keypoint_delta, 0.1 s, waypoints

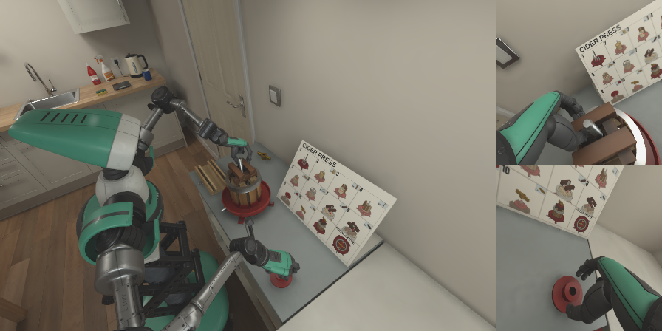R 20 783 362, 0 100 -1, 100 0 3, 57, tips 15 11 124, 23 82 125, 7 83 125, -10 40 66, -21 39 60. L -90 610 754, 10 98 -15, -85 1 -53, 20, tips 15 -29 124, 24 -64 125, 6 -64 125, -10 -43 55, -22 -42 51. Base. Camera 831, -7 64 76, 99 11 0

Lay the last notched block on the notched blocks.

R501520499519501501478501500t500512500i500488500m500488500r500500500l500500500 L499501500499501497506500502t500500500i499498500m500498500r500500500l500500500 B500500500
